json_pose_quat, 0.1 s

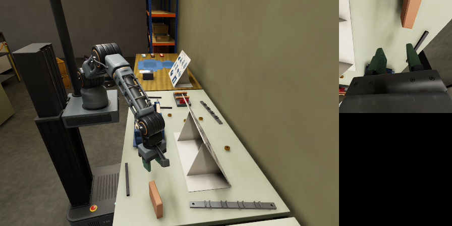R 309 -502 141, 0 1 -100, -90 -44 0, 46. Base. Camera 238 -1019 682, 22 83 -51, 97 -24 2
{"arm": {"position": [0.309, -0.502, 0.141], "rotation": [0.003, -0.850, 0.527, 0.003], "gripper": 0.046}, "base": [0.000, 0.000, 0.000]}

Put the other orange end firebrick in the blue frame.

{"arm": {"position": [0.306, -0.546, 0.136], "rotation": [-0.001, -0.805, 0.593, 0.001]}, "base": [0.000, 0.000, -0.001]}
